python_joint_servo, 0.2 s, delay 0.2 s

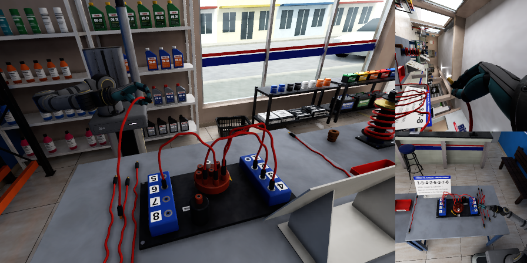R joints 58 94 98 111 0 20 -130, 513 225 328, 64 70 -33, -36 64 68, 10, tips 14 27 104, 17 50 105, 4 49 105. Torso joints 571. Base. Camera 1152 251 531, -85 19 -48, 24 97 -5
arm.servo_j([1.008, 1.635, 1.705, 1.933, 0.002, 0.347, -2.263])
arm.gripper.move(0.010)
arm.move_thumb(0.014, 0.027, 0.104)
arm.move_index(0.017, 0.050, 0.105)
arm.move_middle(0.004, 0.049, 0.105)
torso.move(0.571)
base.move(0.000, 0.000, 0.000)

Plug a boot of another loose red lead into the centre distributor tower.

arm.servo_j([0.811, 1.507, 1.830, 1.912, -0.069, 0.141, -2.313])
arm.gripper.move(0.000)
arm.move_thumb(0.016, 0.049, 0.094)
arm.move_index(0.017, 0.034, 0.099)
arm.move_middle(0.004, 0.042, 0.101)
